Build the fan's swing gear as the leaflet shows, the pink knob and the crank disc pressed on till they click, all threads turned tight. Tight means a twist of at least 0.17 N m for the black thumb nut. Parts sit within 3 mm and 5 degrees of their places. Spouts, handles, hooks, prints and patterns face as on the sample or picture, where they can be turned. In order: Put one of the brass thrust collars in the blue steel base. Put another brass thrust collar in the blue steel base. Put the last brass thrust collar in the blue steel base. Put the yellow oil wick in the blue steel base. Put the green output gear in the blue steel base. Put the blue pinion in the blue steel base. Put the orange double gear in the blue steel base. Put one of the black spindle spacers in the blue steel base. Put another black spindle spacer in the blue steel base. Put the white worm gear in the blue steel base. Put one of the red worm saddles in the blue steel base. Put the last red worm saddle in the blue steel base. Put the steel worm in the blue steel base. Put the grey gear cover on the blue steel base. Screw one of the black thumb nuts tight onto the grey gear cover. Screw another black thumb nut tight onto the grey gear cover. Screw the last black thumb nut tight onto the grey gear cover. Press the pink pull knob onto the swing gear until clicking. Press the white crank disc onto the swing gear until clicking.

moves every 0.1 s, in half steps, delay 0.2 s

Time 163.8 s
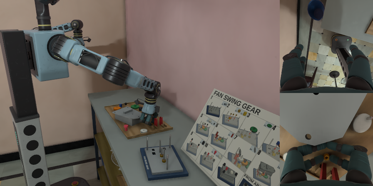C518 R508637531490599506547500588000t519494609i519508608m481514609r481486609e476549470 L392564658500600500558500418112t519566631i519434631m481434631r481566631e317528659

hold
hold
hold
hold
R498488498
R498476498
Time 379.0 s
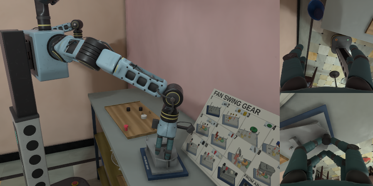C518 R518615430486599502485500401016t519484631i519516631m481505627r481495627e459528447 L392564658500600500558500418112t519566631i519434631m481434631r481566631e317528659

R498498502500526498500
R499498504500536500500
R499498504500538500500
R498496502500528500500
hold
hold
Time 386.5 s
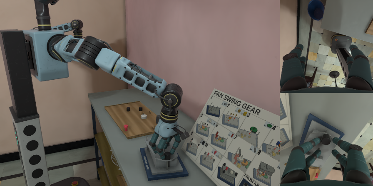C518 R520614433492599511422500438030t518477631i519523631m481522631r481478631e458527447 L392564658500600500558500418112t519566631i519434631m481434631r481566631e317528659

R491498483500370500500
R495498483500374500500
R497498484500392500500
R500498488500414500500
R499498492500444500500
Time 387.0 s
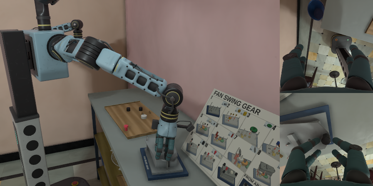C518 R518614429486599499505500400030t518477631i519523631m481523631r481477631e459528447 L392564658500600500558500418112t519566631i519434631m481434631r481566631e317528659

hold
R498498498
hold
hold
hold
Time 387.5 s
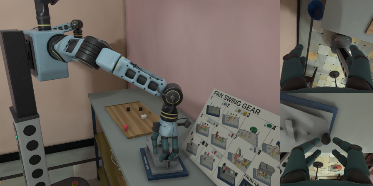C518 R519614427487599495536500407030t518477631i519523631m481523631r481477631e458527447 L392564658500600500558500418112t519566631i519434631m481434631r481566631e317528659

hold
hold
R498500500
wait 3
Rt500505500i500494500m500496500r500505500
hold
Rt500505500i500494500m500496500
Ri500494500m500496500r500505500
Rt500500499i500498499m500496500
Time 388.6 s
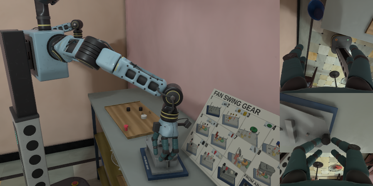C518 R519614427487599495536500407022t518481631i519519631m481520631r481481631e458527447 L392564658500600500558500418112t519566631i519434631m481434631r481566631e317528659

Ri500499499m500496500r500504500
Rt500507497i500489496m500492497r500508497
Rt500522491i500469484m500473486r500527485
Rt500532483i500455468m500460471r500540470
Rt500535479i500453461m500464469r500536469
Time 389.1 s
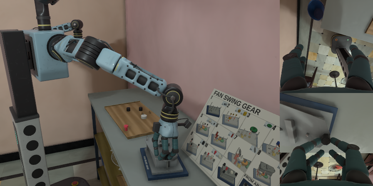C518 R519615427487599495536500407018t518482630i519516631m481512629r481489629e458527447 L392564658500600500558500418112t519566631i519434631m481434631r481566631e317528659

R496498501500502500500t500533480i500453462m500467472r500533472
R496496503500514500500t501532481i500455464m500468474r500531474
R497496505500526500500t501531482i500455465m500469475r500530475
R497496507500534500500i500456466r500530476
R497496507500536498500t500530483m500470476
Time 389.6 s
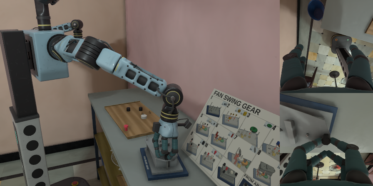C518 R519615428487599495533500406015t519484630i519515631m481506627r481496626e459527447 L392564658500600500558500418112t519566631i519434631m481434631r481566631e317528659

R497496505500526498500i500456467
R498496502500516498500r500529476
hold
hold
R498496500
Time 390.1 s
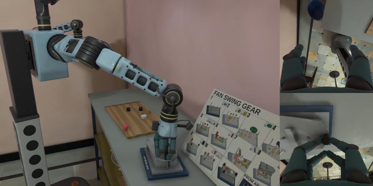C518 R518615428486599498515500401015t519484630i519515631m481506627r481496626e459528447 L392564658500600500558500418112t519566631i519434631m481434631r481566631e317528659

hold
R498496502500512500500
R499496506500534500500
R497496509500554500500
R500496510500562498500
R499496508502554498500
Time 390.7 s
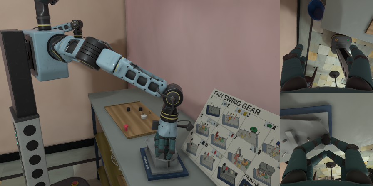C518 R518615429486599499505499400015t519484630i519515631m481506627r481496626e459528447 L392564658500600500558500418112t519566631i519434631m481434631r481566631e317528659

R499496506502536498500
hold
R498496500500506500500
hold
hold
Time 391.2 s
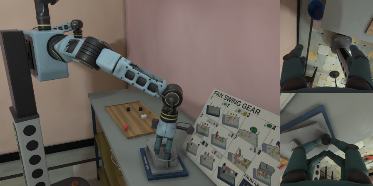C518 R518615430487599503476500403015t519484630i519515631m481506627r481496626e459528447 L392564658500600500558500418112t519566631i519434631m481434631r481566631e317528659

R501496504500522500500
R501496506500546498500
R501496508500562498500
R503496508500562498500
R503496506500546500500
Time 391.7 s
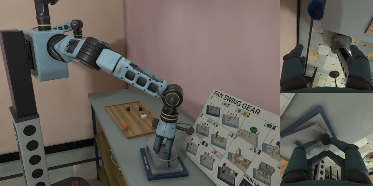C518 R519615431487599505463500407015t519484630i519515631m481506627r481496626e459528447 L392564658500600500558500418112t519566631i519434631m481434631r481566631e317528659

hold
hold
hold
hold
hold
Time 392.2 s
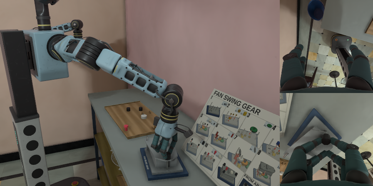C518 R519615432488599508442499419015t519484630i519515631m481506627r481496626e459528447 L392564658500600500558500418112t519566631i519434631m481434631r481566631e317528659

R500496502500524498500
R503496504500546498500t500529484i501456467m500470477r500529477
R505496505500562498500i501456467
R505496505500562498500i501456467
R505496503500546498500i501456467
Ri501456467
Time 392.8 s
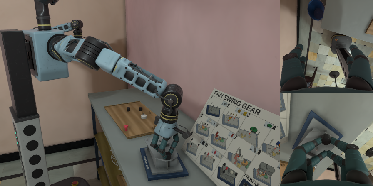C518 R520615433490599510428500431015t519484630i519515631m481506627r481496626e459528447 L392564658500600500558500418112t519566631i519434631m481434631r481566631e317528659

Ri501456467
Ri501456467
Ri501456467
R498496498500500500500i502456466
Ri502456466
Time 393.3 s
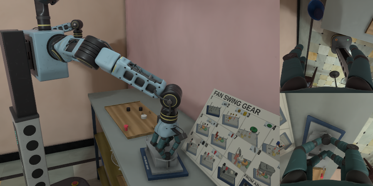C518 R520615433493599512415500447015t519484630i519515631m481506627r481496626e458527447 L392564658500600500558500418112t519566631i519434631m481434631r481566631e317528659

Ri502456466
Ri502456466
R500496500500512498500i502456466
R502496502500532498500i502456466
R506496501500550498500i502456466
R506496501500560500500i502456466
R506496501500552500500i502456466
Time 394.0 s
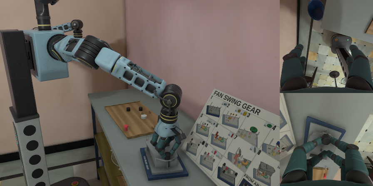C518 R521615433494599512411500455015t519484630i519515631m481506627r481496626e458527447 L392564658500600500558500418112t519566631i519434631m481434631r481566631e317528659

R504496499500534500500i502456466
Ri502456466
Ri502456466
Ri502456466
Ri502456466
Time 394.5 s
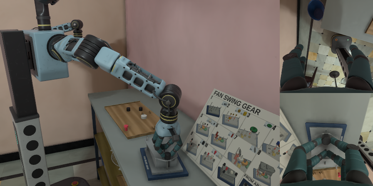C518 R522615434497599514402500480015t519484630i519515631m481506627r481496626e458526447 L392564658500600500558500418112t519566631i519434631m481434631r481566631e317528659

Rt500523489i502464477m500476484r500523484
Rt500508498i501486495m500491496r500508496
Rt500499500i500501500m500501500r500499500
Rt500497500i500503500m500503500r500497500
Rt500495500i500504500m500505500r500496500
Rt500494500i500506499m500510502r500489502
Rt500496500m500511503r500487503
Rt500499501i500503500m500510503r500488503
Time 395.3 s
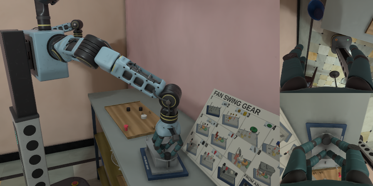C518 R522614434497599514402500481023t519480630i519519632m481509627r481493627e458526447 L392564658500600500558500418112t519566631i519434631m481434631r481566631e317528659

R496498501500498500500m500507502r500492502
R496498501500488500500
R494498499500472500500m500503501r500497501
R489498498500446500500i500499500
R487498496500420498500
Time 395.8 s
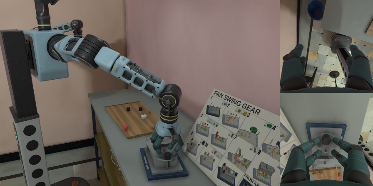C518 R522614434497599514402500479030t519477631i519524631m481521631r481479630e458526447 L392564658500600500558500418112t519566631i519434631m481434631r481566631e317528659

R484498493500398500500
R486498488500384500500
R485498486500376500500
R489498486500372500500
R491498483500370500500
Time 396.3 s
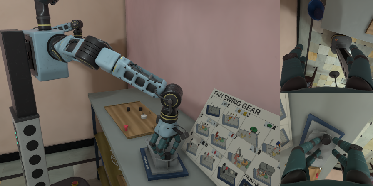C518 R520614432491599510427500432030t519477631i519523631m481523631r481477631e459527447 L392564658500600500558500418112t519566631i519434631m481434631r481566631e317528659

R493498483500374500500
R495498485500390500500
R498498488500414500500
R499498492500444500500
hold
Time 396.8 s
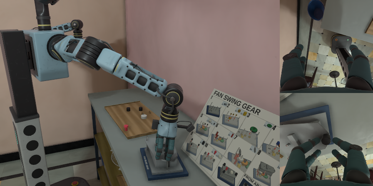C518 R518614429486599500504500400030t519477631i519523631m481523631r481477631e459528447 L392564658500600500558500418112t519566631i519434631m481434631r481566631e317528659

hold
hold
hold
hold
Rt500506500i500495500m500495500r500505500
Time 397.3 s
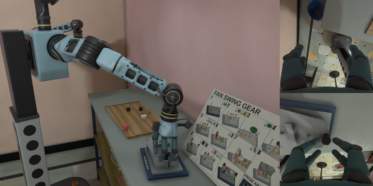C518 R519614428487599496528500404030t519477631i519523631m481523631r481477631e459527447 L392564658500600500558500418112t519566631i519434631m481434631r481566631e317528659

hold
Rt500506500i500495500m500494500
Rt500501500i500495500m500494500r500505500
Ri500495500r500505500
Rt500508498i500490497m500491497r500508498
Rt500522490i500472485m500474485r500526486
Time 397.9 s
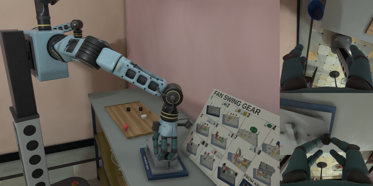C518 R519614428487599496528500404020t519482632i519518632m481517631r481482631e459527447 L392564658500600500558500418112t519566631i519434631m481434631r481566631e317528659

Rt500532482i500459471m500462472r500537473
R496498503500512500500t500529484i500461474m500472480r500528480
R497498505500534500500t500525486i500464477m500477484r500523484
R497496507500554498500t500524488i500465478m500478486r500522486
R497496509500564498500i500466479m500479486r500521486
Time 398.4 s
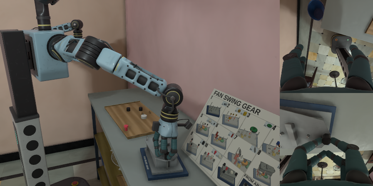C518 R518615428486599497525500403016t519484631i519516631m481504626r481495627e459527447 L392564658500600500558500418112t519566631i519434631m481434631r481566631e317528659

R497496509500554498500i500465479m500478486
R497496505500536500500
hold
hold
hold
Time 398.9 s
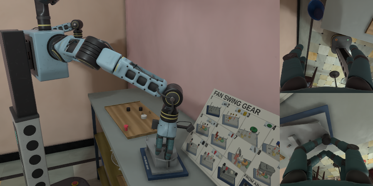C518 R518615430486599501491500400016t519484631i519516631m481504626r481494627e459527447 L392564658500600500558500418112t519566631i519434631m481434631r481566631e317528659

hold
R498496502500522500500
R499496506500546500500
R499496508500562498500
R501496508500562498500
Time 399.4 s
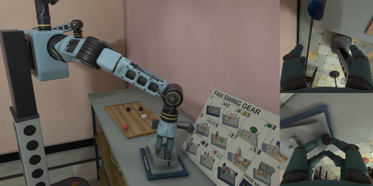C518 R518615430486599502488500401016t519484631i519516631m481504627r481494627e459528447 L392564658500600500558500418112t519566631i519434631m481434631r481566631e317528659

R499496506500546498500t500523489i500466479m500479486r500521487
R498496502
R498496500500510500500
hold
hold
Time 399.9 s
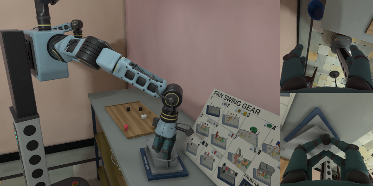C518 R519615431488599506454500411016t518484631i519516631m481504626r481494627e459527447 L392564658500600500558500418112t519566631i519434631m481434631r481566631e317528659

hold
R498496502500524500500
R501496506500546500500
R503496506500562498500
R503496506500562498500
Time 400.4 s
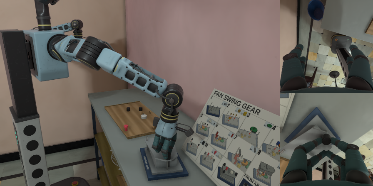C518 R519615431488599507451500413016t518484631i519516631m481504626r481494627e459528447 L392564658500600500558500418112t519566631i519434631m481434631r481566631e317528659

R501496504500546498500
hold
hold
hold
hold
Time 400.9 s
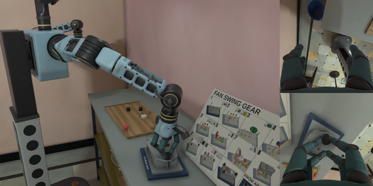C518 R520615433491599511424500435016t518484631i519516631m481504626r481494627e459527447 L392564658500600500558500418112t519566631i519434631m481434631r481566631e317528659

hold
R500496502500524500500
R503496504500546500500
R505496503500562500500
R505496503500562500500
R502496502500546500500
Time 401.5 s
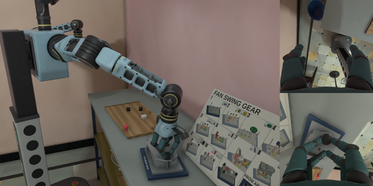C518 R520615433492599512418500443016t518484631i519516631m481504626r481494627e458527447 L392564658500600500558500418112t519566631i519434631m481434631r481566631e317528659

hold
R498496500
hold
hold
hold
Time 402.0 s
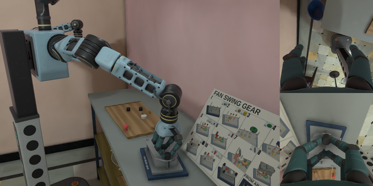C518 R522615434495599513405500469016t518484631i519516631m481504626r481494627e458526447 L392564658500600500558500418112t519566631i519434631m481434631r481566631e317528659

Rt500512495i500481491m500489494r500511494
Rt500501500i500499500m500499500r500499500
Rt500498500i500502500m500502500r500498500
Rt500496500i500504500m500504500r500496500
Rt500494499i500506499m500510501r500492501
Rt501494500m500512503r500489503
Rt501498500i500503500m500512503r500490503
Rm500509502r500492502
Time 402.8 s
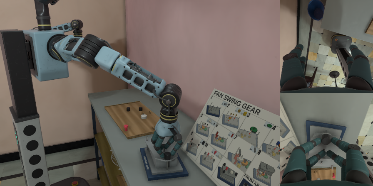C518 R521614433496599513405500469025t518479631i519520631m481509627r481489628e458526447 L392564658500600500558500418112t519566631i519434631m481434631r481566631e317528659

R498500500500492500500m500506501r500495501
R496498499500478500500m500503501
R491498497500450500500m500502501r500498501
R487498494500418500500
R484498491500388500500
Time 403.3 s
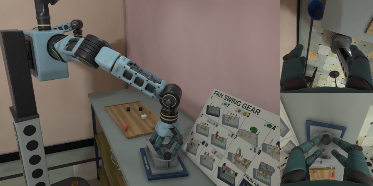C518 R521614433495599513406500465030t519477631i519523631m481522630r481478630e458526447 L392564658500600500558500418112t519566631i519434631m481434631r481566631e317528659

R485498486500366500500
R487498482500354500500
R490498479500346500500
R494498479500344500500
R498498478500342500500
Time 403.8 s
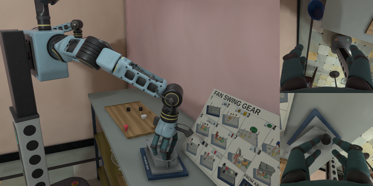C518 R519614431488599506454500411030t519477631i519523631m481523631r481477631e459528447 L392564658500600500558500418112t519566631i519434631m481434631r481566631e317528659

R504498479500344500500
R507498483500344500500
R509498484500358500500
R510498488500378500500
R507498493500414500500
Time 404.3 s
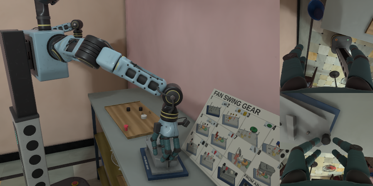C518 R519614427488599493547500412030t519477631i519523631m481523631r481477631e458526447 L392564658500600500558500418112t519566631i519434631m481434631r481566631e317528659

R503498495500450500500
hold
R498498500500492500500
R498498500
hold
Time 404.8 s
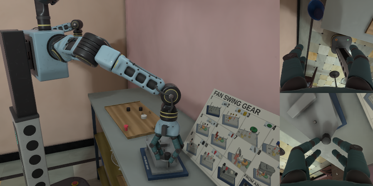C518 R521614425495599487592500462030t519477631i519523631m481523631r481477631e457525446 L392564658500600500558500418112t519566631i519434631m481434631r481566631e317528659

Rt500505500i500495500m500495500r500505500
Rt500510500
Rt500504500i500495500m500495500r500505500
Rt500499500i500495500m500495500r500505500
Ri500499500m500495500r500505500
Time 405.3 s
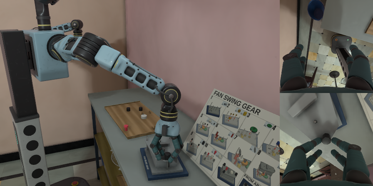C518 R521614425495599487593500463021t519482631i519520631m481519631r481481631e457525446 L392564658500600500558500418112t519566631i519434631m481434631r481566631e317528659

Rt500508498i500490497m500491497r500510497
Rt500522491i500470484m500473485r500528484
Rt500532482i500456468m500460470r500540469
R498498500500504500500t500533480i500454464m500465471r500534470
R496496503500524500500t500531482i500455466m500468475r500532474
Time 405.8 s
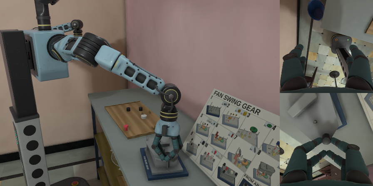C518 R521614425495599487593500463016t519484630i519517631m481506627r481495627e457525446 L392564658500600500558500418112t519566631i519434631m481434631r481566631e317528659

R492496503500544500500i500456467m500469476r500531476
R491496506500560498500t499530483i500457468m500470476r500530476
R491496506500562498500t500529483i500458469m500470477
R493496505500546500500t500529484i500458470m500471478r500529477
R494496503500526500500r500529478
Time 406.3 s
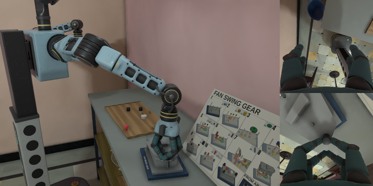C518 R520615425492599488582500443015t518485630i519516631m481505626r481496626e458525447 L392564658500600500558500418112t519566631i519434631m481434631r481566631e317528659

hold
R498496500
Rt501528485i500459472m500472479r500528479
hold
R498496500500508500500
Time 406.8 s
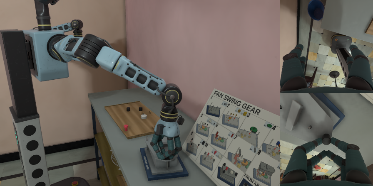C518 R520615426490599490572500431015t518485630i519516631m481505626r481496627e458526447 L392564658500600500558500418112t519566631i519434631m481434631r481566631e317528659

R496496503500522500500
R494496503500532500500
R495496505500538498500
R494496503500534498500
R496496503
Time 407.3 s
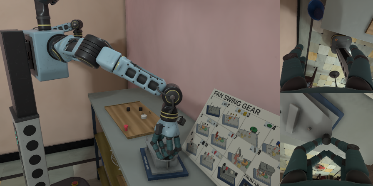C518 R519615426489599491565500424015t518484630i519516631m481505626r481495627e458526447 L392564658500600500558500418112t519566631i519434631m481434631r481566631e317528659

hold
hold
hold
hold
R498496500500516500500
R496496503500528500500
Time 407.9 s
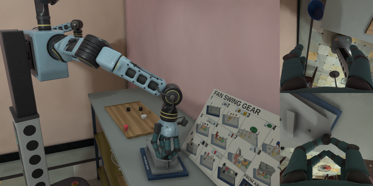C518 R519615427489599492555499417015t518484630i519516631m481505626r481495627e458526447 L392564658500600500558500418112t519566631i519434631m481434631r481566631e317528659

R497496505500538500500
R497496505500538500500
R496496503502528500500
hold
hold
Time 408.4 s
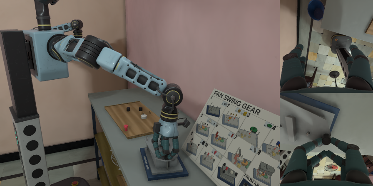C518 R519615427487599493543499410015t518484630i519516631m481505626r481495627e459527447 L392564658500600500558500418112t519566631i519434631m481434631r481566631e317528659

R498496500500504498500
hold
hold
hold
R498496500500516500500i499459472m500473480
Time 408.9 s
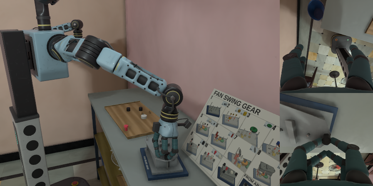C518 R519615428487599495535500406015t518484630i519516631m481505626r481495627e459527447 L392564658500600500558500418112t519566631i519434631m481434631r481566631e317528659

R496496503500528500500i499459472
R497496505500538500500i499459472
R497496505500538500500i499459472
R496496503500528500500i499459472
Rt501528485i498460472
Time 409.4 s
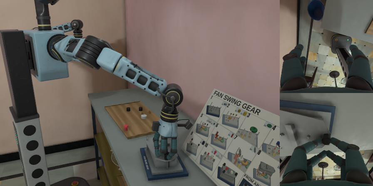C518 R518615428486599496522500403015t518484630i519516631m481505626r481496627e459527447 L392564658500600500558500418112t519566631i519434631m481434631r481566631e317528659

R498496500i498460472
Ri498460472
R498496500500504498500i498460472
Ri498460472
Ri498460472
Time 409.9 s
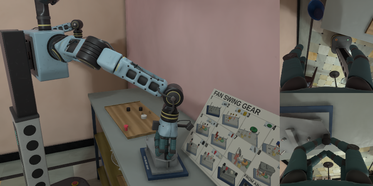C518 R518615429486599498514500401015t518484630i519516631m481505626r481496627e459527447 L392564658500600500558500418112t519566631i519434631m481434631r481566631e317528659

Ri498460472
R496496501502510500500i498460472
R496496503502522500500i498460472
R497496505500534500500i498460472
R497496505500538500500i498460472
R497496505500534500500i498460472
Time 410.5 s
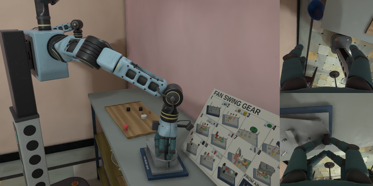C518 R518615429486599498510500400015t518484630i519516631m481505626r481496626e459527447 L392564658500600500558500418112t519566631i519434631m481434631r481566631e317528659

Ri498460472
Ri498460472
Ri498459472
Ri498460472
Ri497460472
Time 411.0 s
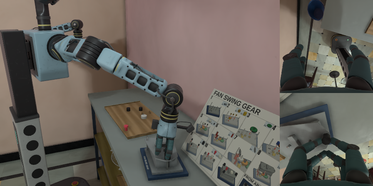C518 R518615430486599501491500400015t518484630i519516631m481505626r481496627e459527447 L392564658500600500558500418112t519566631i519434631m481434631r481566631e317528659

R500496500500504498500i497460472
R500496500500516498500i497460472
R500496502500528498500i497460472
R501496504500536498500i497460472
R501496504500538500500i497460472
R500496502500530500500i497460472
